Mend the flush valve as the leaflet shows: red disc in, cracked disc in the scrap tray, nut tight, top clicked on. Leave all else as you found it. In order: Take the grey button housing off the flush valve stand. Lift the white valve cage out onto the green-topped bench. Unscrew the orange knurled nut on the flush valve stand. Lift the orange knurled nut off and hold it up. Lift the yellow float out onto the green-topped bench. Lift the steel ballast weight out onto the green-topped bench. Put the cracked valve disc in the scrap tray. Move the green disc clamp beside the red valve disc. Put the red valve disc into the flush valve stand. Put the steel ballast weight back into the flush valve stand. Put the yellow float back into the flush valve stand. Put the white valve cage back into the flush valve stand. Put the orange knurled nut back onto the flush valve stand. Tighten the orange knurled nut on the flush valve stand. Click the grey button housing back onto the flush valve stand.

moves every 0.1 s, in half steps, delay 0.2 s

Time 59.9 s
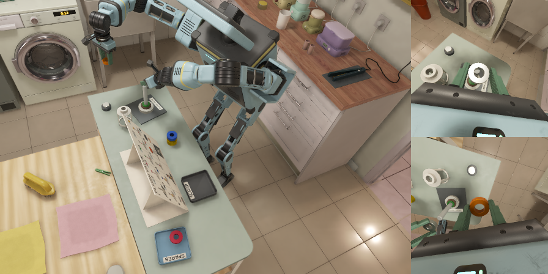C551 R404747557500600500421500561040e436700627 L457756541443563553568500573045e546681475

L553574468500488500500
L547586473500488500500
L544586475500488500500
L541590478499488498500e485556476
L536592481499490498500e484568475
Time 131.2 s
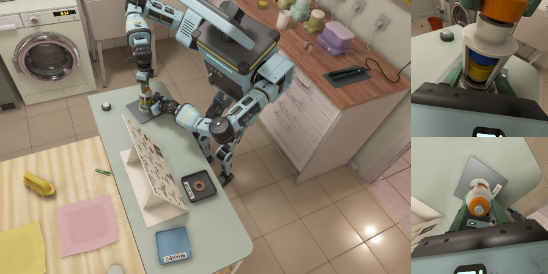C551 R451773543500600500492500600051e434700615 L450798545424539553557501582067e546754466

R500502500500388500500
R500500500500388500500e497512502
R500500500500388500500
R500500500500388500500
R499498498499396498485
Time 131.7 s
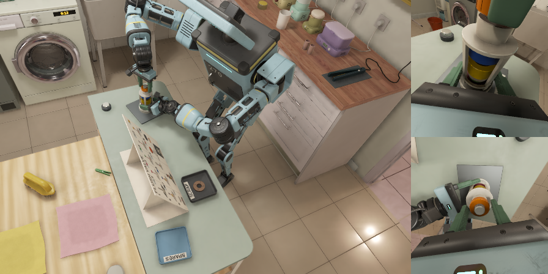C551 R451773543500600500409500541051e433703616 L450798545424539553557501582067e546754466

R500500500499434498500e498510504
hold
hold
R500502500500508500500
R500502500500548500492
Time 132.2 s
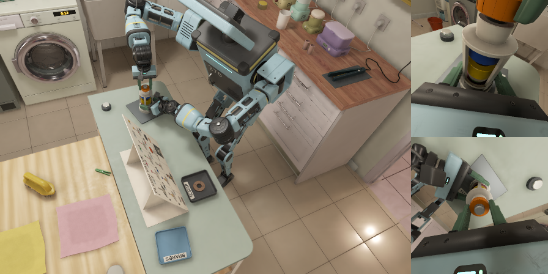C551 R451773543500600500402500481042e433704616 L450798545424539553557501582067e546754466

R500502500500590500500
R500502500500610500500e502494499
R500502500500612500500
R500502500500612500500
R500502500500612500500e502494496
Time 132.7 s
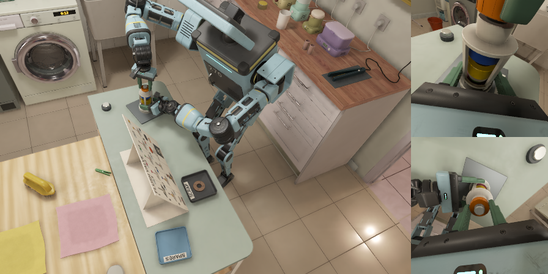C551 R451773543500600500412500547041e433702616 L450798545424539553557501582067e546754466

R500502500500612500500
R500502500500612500500e502494496
R500502500502612499500
R500502500502612499500e502492499
R500502500500612500500
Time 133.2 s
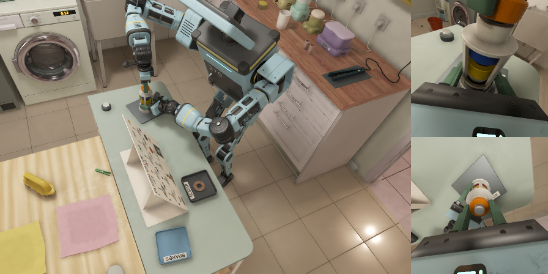C551 R451773543500600500487500599041e434700616 L450798545424539553557501582067e546754466

R500502500500612500500e502494496
R500502500502612499500
R500502500502614499500
R500502500500612500500e503492498
R500502500500612500500
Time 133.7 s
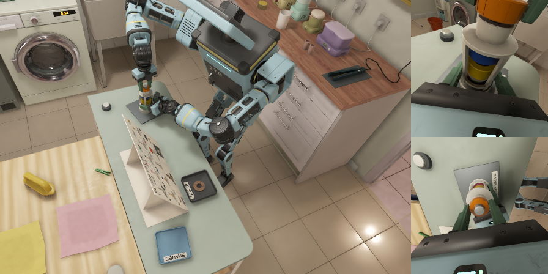C551 R451773543500600500587500550041e435697615 L450798545424539553557501582067e546754466

R500502500502612499500
R500502500500614500500e503488498
R500502500500612500500
R500502500500612500500
R500502500500612500500e503490498
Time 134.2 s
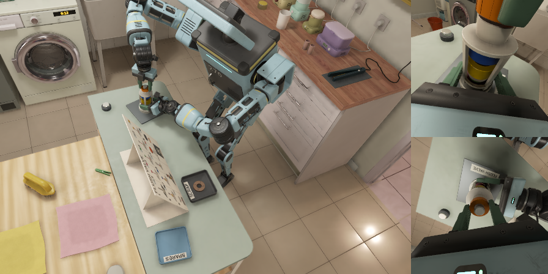C551 R451774543500600500585500448041e436694614 L450798545424539553558501582067e546754466

R500502500500612500500
R500502500500612500500
R498502501500612500500
R498502501500614500500e505490496
R498502501500612500500
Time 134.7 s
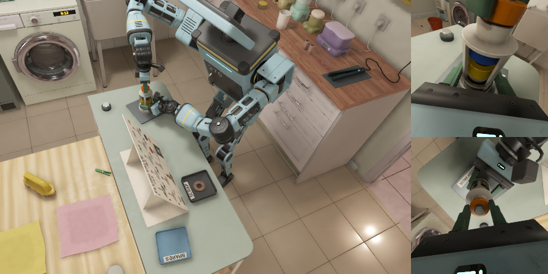C551 R451774543500600500496500400041e437689612 L450798545424539553557501582067e546754466

R498502501500612500500
R498502501500604500500
R498502501500566500500
hold
hold
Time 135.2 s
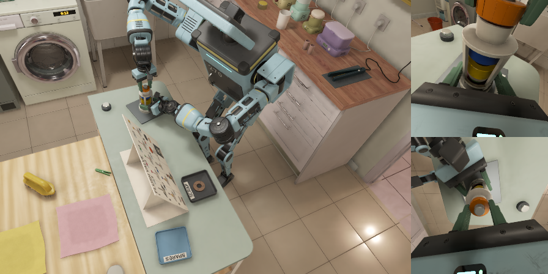C551 R451774543500600500414500450041e439685611 L450798545424539553558501582067e546754466

hold
R498502501500500500510
hold
hold
R500500500
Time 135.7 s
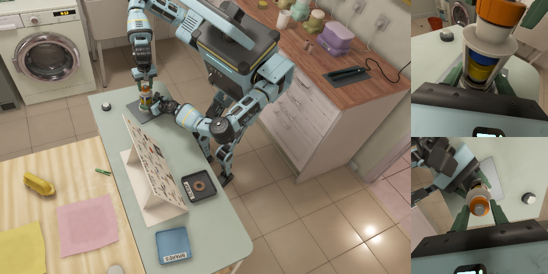C551 R451774543500600500411500454051e439685611 L450798545424539553557501582067e546754466

R500500500500474500500e495510504
R500500500500428500500
R500500500500396500500
R500500500500386500500
R499500498500386500500e490522507
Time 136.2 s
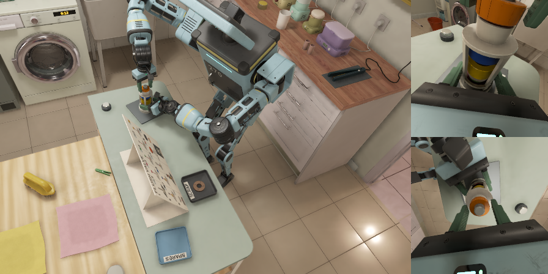C551 R451774543500600500433500426051e439687612 L450798545424539553557501582067e546754466

R499500498500386500500
R500502500500386500500
R500500500500386500500
R500500500500386500500e494516505
R500500500500388500500
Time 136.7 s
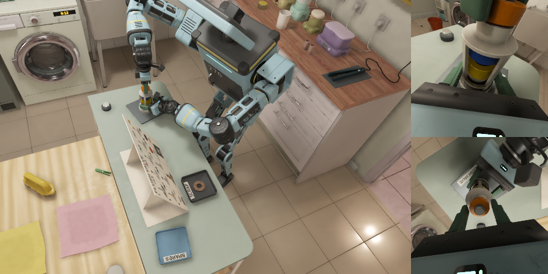C551 R451774543500600500545500411051e436692613 L450798545424539553557501582067e546754466

R500502500502386499500
R500500500502386499500e494516502
R500500500500386500500
R500500500500386500500
R500500500500386500500
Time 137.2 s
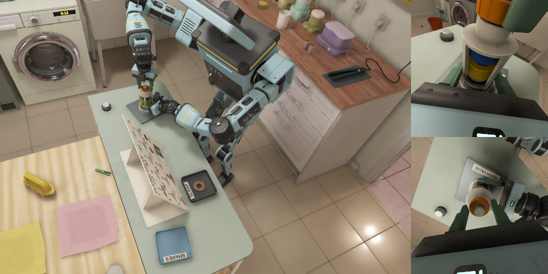C551 R451774543500600500600500497051e435696614 L450798545424539553557501582067e546754466

R499500498499388498500e495516504
R500500500499388498500
R498500501500386500500
R500502500500386500500e497512500
R500500497500386500500
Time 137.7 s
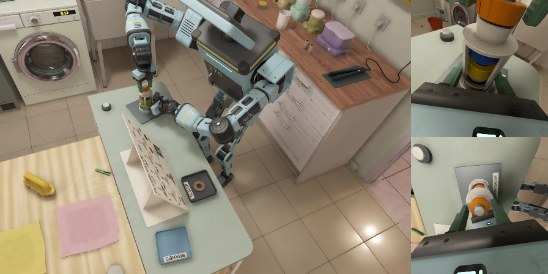C551 R451774543500600500550500587051e434699615 L450798545424539553557501582067e546754466

R500500500498386501500
R498500501498386501500e498508504
R500500500500388500500
R500500500500388500500e497512500
R500500500500412500484
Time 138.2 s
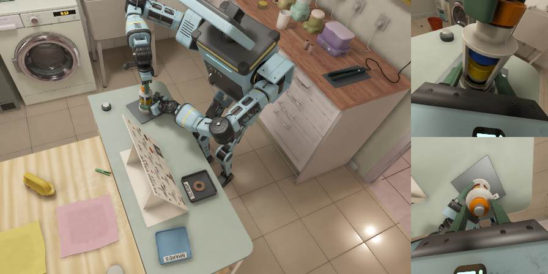C551 R451774543500600500447500585051e433701616 L450798545424539553557501582067e546754466

R500502500500458500500
R500500500500490500500
hold
R500500500500524500500
R500502500500568500500
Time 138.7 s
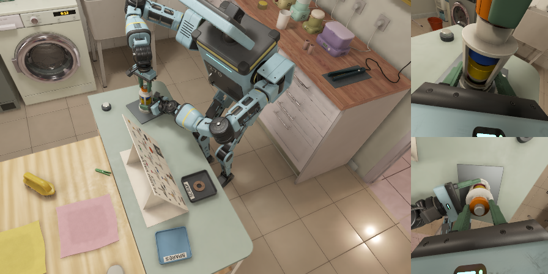C551 R451774543500600500418500557042e433702616 L450798545424539553557501582067e546754466

R500502500500598500490e502494499
R500502500500606500500
R500502500500608500500e502494499
R500502500500608500500
R500502500500608500500e502494499
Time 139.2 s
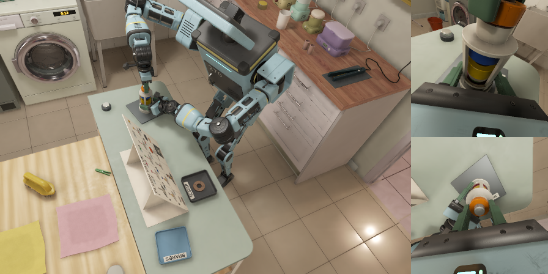C551 R451774543500600500479500598041e433701615 L450798545424539553557501582067e546754466

R500502500500608500500
R500502500500608500500
R500502500500608500500e502494499
R498502501500608500500
R498502501500608500500
